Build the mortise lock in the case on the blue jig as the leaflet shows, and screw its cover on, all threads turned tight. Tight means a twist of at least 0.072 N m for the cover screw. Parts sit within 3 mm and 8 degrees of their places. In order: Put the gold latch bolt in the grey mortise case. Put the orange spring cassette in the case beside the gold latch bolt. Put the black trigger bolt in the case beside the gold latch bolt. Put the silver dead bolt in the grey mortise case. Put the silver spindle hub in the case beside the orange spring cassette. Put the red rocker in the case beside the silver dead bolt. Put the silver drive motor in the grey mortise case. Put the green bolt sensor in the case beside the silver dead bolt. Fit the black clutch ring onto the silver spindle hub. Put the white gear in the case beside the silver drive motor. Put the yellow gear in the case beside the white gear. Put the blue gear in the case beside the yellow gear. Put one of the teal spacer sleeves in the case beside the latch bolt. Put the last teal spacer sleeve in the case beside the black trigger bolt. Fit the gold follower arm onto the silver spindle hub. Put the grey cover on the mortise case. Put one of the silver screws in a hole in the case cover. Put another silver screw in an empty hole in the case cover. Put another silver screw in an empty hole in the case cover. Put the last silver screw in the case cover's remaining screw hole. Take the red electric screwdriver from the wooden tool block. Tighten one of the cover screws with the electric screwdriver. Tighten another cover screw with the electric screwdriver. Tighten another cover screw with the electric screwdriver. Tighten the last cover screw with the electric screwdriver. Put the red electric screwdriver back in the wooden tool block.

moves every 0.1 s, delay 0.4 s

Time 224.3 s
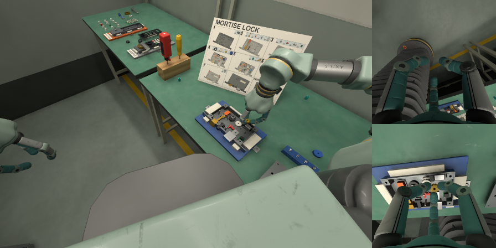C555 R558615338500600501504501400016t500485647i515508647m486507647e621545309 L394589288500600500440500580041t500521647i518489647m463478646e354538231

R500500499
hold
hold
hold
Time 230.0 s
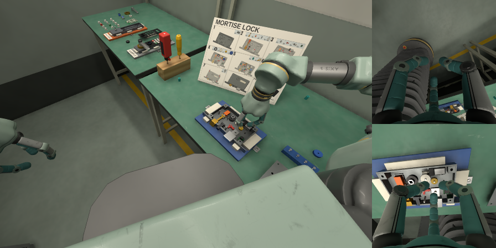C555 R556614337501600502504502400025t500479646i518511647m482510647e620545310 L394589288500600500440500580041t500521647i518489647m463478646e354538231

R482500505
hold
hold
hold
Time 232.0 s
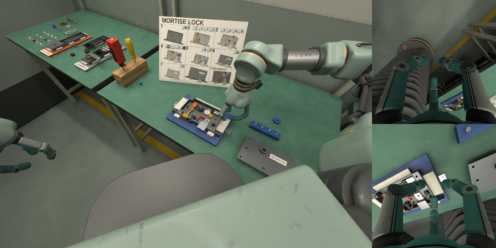C555 R541611342501600502502502400039t500473646i524514647m476514647e608543323 L394589288500600500440500580041t500521647i518489647m463478646e354538231

B499505463
B499503478
B500501489
B502500489
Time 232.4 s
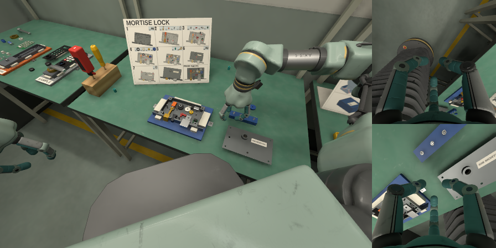C555 R541611342501600502502502400039t500473646i524514647m476514647e607543325 L394589288500600500440500580041t500521647i518489647m463478646e354538229

B504500478
B506500462
B508500449
B510500438
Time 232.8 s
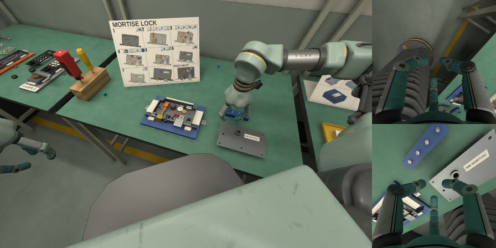C555 R541611342501600502502502400039t500473646i524514647m476514647e608543323 L394589288500600500440500580041t500521647i518489647m463478646e354538231

B512500429
B513500422
B514500419
B514500418
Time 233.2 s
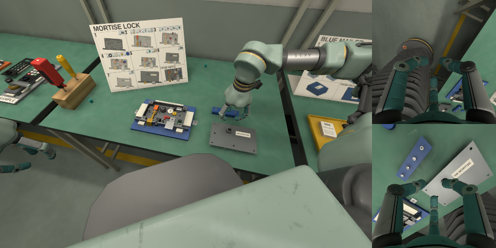C555 R541610342501600502502502400039t500473646i524514647m476514647e607543325 L394589288500600500440500580041t500521647i518489647m463478646e354538228

B513500421
B512500426
B511500434
B509500444
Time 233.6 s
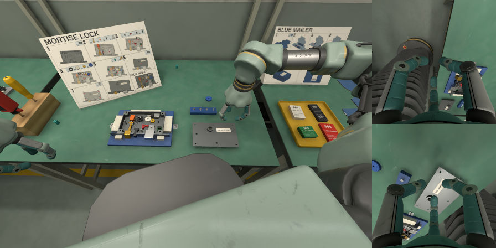C555 R541611342501600502502502400039t500473646i524514647m476514647e606543325 L394589288500600500440500580041t500521647i518489647m463478646e354538226

B507500457
B505500471
B503500485
hold
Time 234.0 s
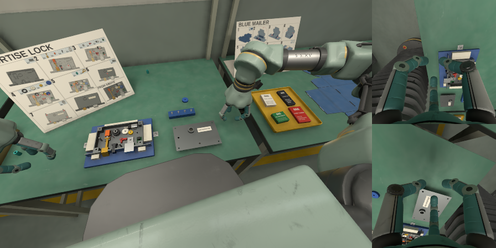C555 R541611342501600502502502400039t500473646i524514647m476514647e608543322 L394589288500600500440500580041t500521647i518489647m463478646e354538230

hold
hold
hold
hold
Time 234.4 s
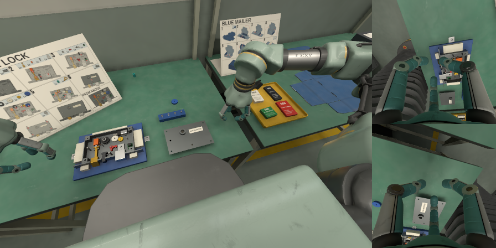C555 R541611342501600502502502400039t500473646i524514647m476514647e608543322 L394589287500600500440500580041t500521647i518489647m463478646e354538230

R496497502
R490494505
R473494515500501500500
R455495526500502500500
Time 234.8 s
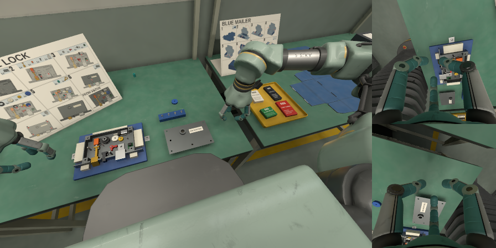C555 R541610342501600502502502400039t500473646i524514647m476514647e608543323 L394589288500600500440500580041t500521647i518489647m463478646e354538231

R439499536500503500500
R429501542499504500500
R425502544499504501500
R424503545500504501500
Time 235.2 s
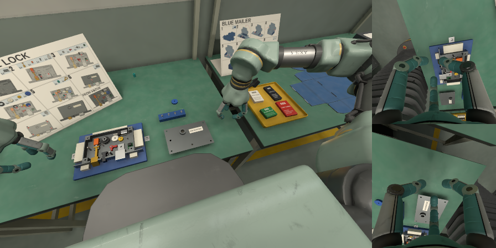C555 R536609346501600502501502400039t500473646i524514647m476514647e603542327 L394589288500600500440500580041t500521647i518489647m463478646e354538231

R424503545500504501500
R424504544500504501500
R424507544500504501500
R428513542500504501500
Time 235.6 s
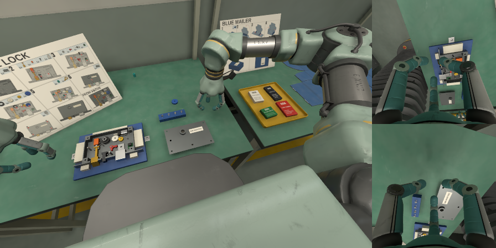C555 R517610357501600500497500400039t500473646i524514647m476514647e587542336 L394589288500600500440500580041t500521647i518489647m463478646e354538231

R441524534501504501500
R458533524
R477532514
R490524507
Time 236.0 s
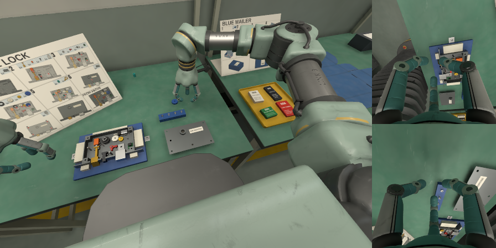C555 R492612372501600499493499400039t500473646i524514647m476514647e557545345 L394589288500600500440500580041t500521647i518489647m463478646e354538230

hold
hold
R501501500
hold
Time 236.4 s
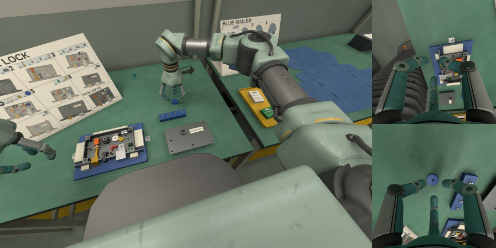C555 R482620377501600500490500400039t500473646i524514647m476514647e544550345 L394589287500600500440500580041t500521647i518489647m463478646e354538230

hold
hold
hold
hold
R502499499
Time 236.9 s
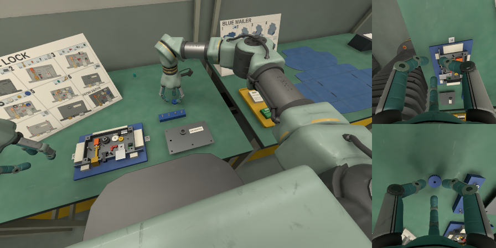C555 R481623378500600500490500400039t500473646i524514647m476514647e543552345 L394589287500600500440500580041t500521647i518489647m463478646e354538230

R503499499
hold
hold
hold
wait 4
